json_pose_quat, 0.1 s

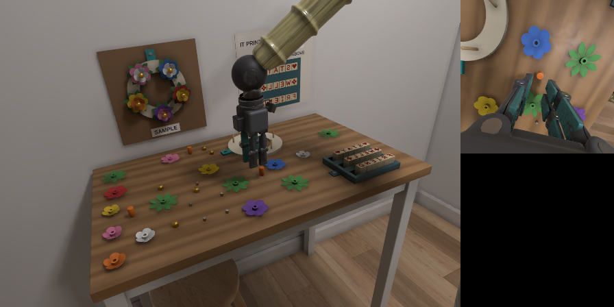R 705 -15 846, 0 0 -100, -99 16 0, 27. Base. Camera 123 391 1235, 77 -44 -46, -53 -84 -9
{"arm": {"position": [0.705, -0.015, 0.846], "rotation": [0.002, 0.649, -0.761, 0.000], "gripper": 0.027}, "base": [0.000, 0.000, 0.000]}

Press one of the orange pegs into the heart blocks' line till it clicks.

{"arm": {"position": [0.705, -0.015, 0.845], "rotation": [0.001, 0.649, -0.761, 0.001]}}
